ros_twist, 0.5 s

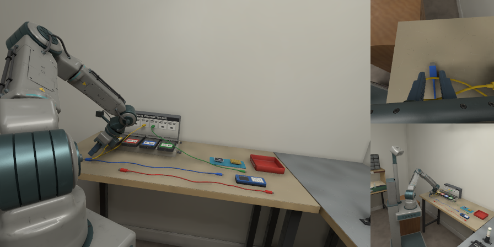R 440 311 47, -22 60 -77, 93 36 1, 25. Base. Camera -110 -335 401, 89 38 -25, 41 -91 9

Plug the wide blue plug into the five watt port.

twist: {linear: {x: -0.006, y: 0.023, z: -0.034}, angular: {x: -0.01, y: 0.02, z: 0.02}}
gripper: {position: 0.025}
cmd_vel: {linear: {x: 0.000, y: 0.000}, angular: {z: 0.000}}
